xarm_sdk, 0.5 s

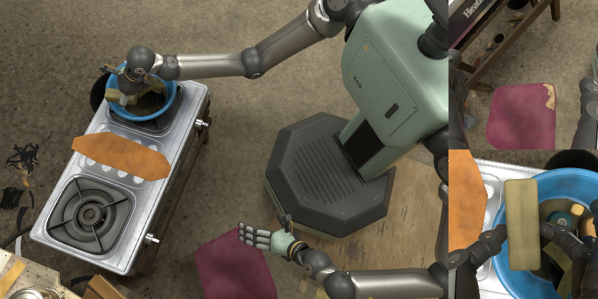R 690 -437 643, 37 -22 -90, -52 -86 0, 30, tips 0 -25 145, 23 78 145, 0 23 146, -23 78 145. L 454 120 559, 24 -72 -65, -93 3 -38, 126, tips 0 76 145, 23 -74 147, 0 -74 147, -23 -74 147. Camera 665 235 1703, -17 -32 -93, -91 42 2
right.set_servo_cartesian([690.0, -436.6, 642.7, -179.9, -25.4, -31.2])
right.set_gripper_position(203)
right.move_thumb(0.0, -24.9, 144.5)
right.move_index(23.0, 78.4, 145.1)
right.move_middle(0.0, 22.9, 146.3)
right.move_ring(-23.0, 78.4, 145.3)
left.set_servo_cartesian([453.9, 120.1, 559.4, -149.9, -41.4, -113.0])
left.set_gripper_position(850)
left.move_thumb(0.0, 75.8, 144.9)
left.move_index(23.0, -74.1, 146.5)
left.move_middle(0.0, -74.1, 146.5)
left.move_ring(-23.0, -74.1, 146.5)

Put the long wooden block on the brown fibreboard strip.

right.set_servo_cartesian([773.7, -366.3, 637.3, -179.9, -25.2, -30.6])
right.set_gripper_position(103)
right.move_thumb(0.0, -9.4, 139.7)
right.move_index(23.0, 78.2, 145.3)
right.move_middle(0.0, -1.1, 137.3)
right.move_ring(-23.0, 78.3, 145.3)
left.set_servo_cartesian([454.2, 120.2, 559.1, -149.8, -41.5, -113.0])
